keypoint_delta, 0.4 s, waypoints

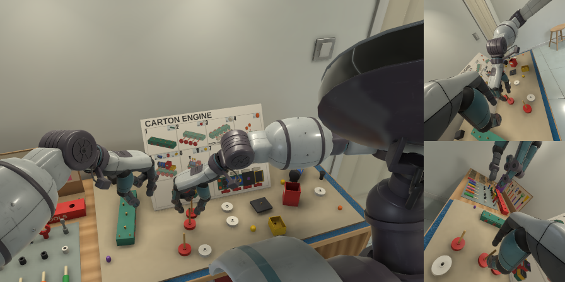R -57 736 720, -8 100 0, -99 -8 8, 14, tips 21 33 153, 23 81 155, 9 54 92. L -167 598 630, 9 99 8, -64 11 -76, 12, tips 21 -35 153, 24 -80 155, 9 -55 93. Base. Camera 822, 1 56 83, 100 -2 0

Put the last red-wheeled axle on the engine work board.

R500486500496500500504500500t500503500i500501500m500500500 L500500500498501497503500503t501501500i500500499m500500500 B500500500
